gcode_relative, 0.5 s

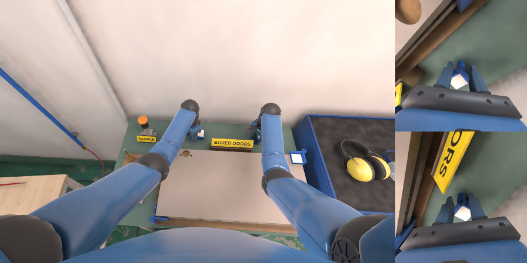R 581 -301 884, 0 0 -100, 81 59 0, 37. L 600 31 884, 0 0 -100, 79 62 0, 39. Base. Head 0 57. Camera 101 0 1703, 54 0 -84, 0 -100 0

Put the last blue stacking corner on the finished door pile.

T1 G91 G1 X-0.4 Y0.1 Z-16.2
T2 G91 G1 X-0.5 Y-0.2 Z-16.0 A0.1 B0.2 C0.0 S35.0
